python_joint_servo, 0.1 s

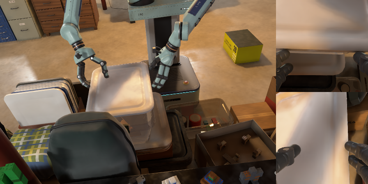R joints 20 51 -22 85 52 45 -1, 697 -455 777, 48 35 -80, -1 -92 -40, 92, tips 0 -55 177, 15 55 178, -15 65 178. L joints 0 82 32 63 -45 47 24, 684 -158 740, -2 -52 -85, -99 -8 7, 125, tips 0 75 176, 15 -74 178, -15 -72 178. Torso joints 499. Camera 1677 -220 1456, -77 -3 -63, 6 99 -11
right.servo_j([0.357, 0.895, -0.386, 1.488, 0.910, 0.784, -0.024])
right.gripper.move(0.092)
right.move_thumb(0.000, -0.055, 0.177)
right.move_index(0.015, 0.055, 0.178)
right.move_middle(-0.015, 0.065, 0.178)
left.servo_j([0.002, 1.435, 0.565, 1.106, -0.785, 0.824, 0.418])
left.gripper.move(0.125)
left.move_thumb(0.000, 0.075, 0.176)
left.move_index(0.015, -0.074, 0.178)
left.move_middle(-0.015, -0.072, 0.178)
torso.move(0.499)

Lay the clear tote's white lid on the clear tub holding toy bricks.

right.servo_j([0.346, 0.840, -0.387, 1.553, 0.889, 0.818, -0.020])
right.gripper.move(0.075)
right.move_index(0.015, 0.042, 0.178)
right.move_middle(-0.015, 0.027, 0.176)
left.servo_j([0.002, 1.375, 0.575, 1.213, -0.789, 0.771, 0.505])
left.gripper.move(0.110)
left.move_thumb(0.000, 0.071, 0.177)
left.move_index(0.015, -0.071, 0.179)
